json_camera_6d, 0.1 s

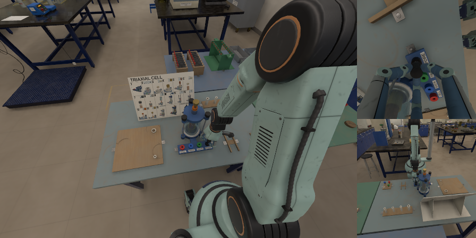R 182 130 714, 0 57 82, -70 59 -41, 19, tips 0 -18 145, 15 9 146, -14 9 146. Base. Camera 718, 0 -57 -82
{"arm": {"position": [0.182, 0.130, 0.714], "rotation": [0.714, 0.577, -0.396, -0.700, 0.586, -0.407], "gripper": 0.019, "thumb": [0.000, -0.018, 0.145], "index": [0.015, 0.009, 0.146], "middle": [-0.014, 0.009, 0.146]}, "base": [0.000, 0.000, 0.000]}

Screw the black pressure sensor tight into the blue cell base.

{"arm": {"position": [0.183, 0.130, 0.714], "rotation": [0.318, 0.777, -0.544, -0.948, 0.259, -0.185], "gripper": 0.025, "thumb": [0.000, 0.013, 0.125], "index": [-0.022, -0.013, 0.113], "middle": [0.022, -0.012, 0.113]}, "base": [0.000, 0.000, 0.000]}
